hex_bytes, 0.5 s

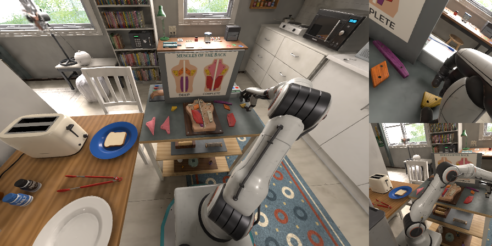R 432 596 703, -16 98 13, -17 -16 97, 29, tips 24 31 155, 23 101 157, 9 62 105, -14 57 94, -30 56 84. Base. Camera 1392, 0 75 66, 100 0 0

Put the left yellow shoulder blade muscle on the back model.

7E67EF8A17FF7FF80ECC68008268008017EE801800800800800800800800800800800800800
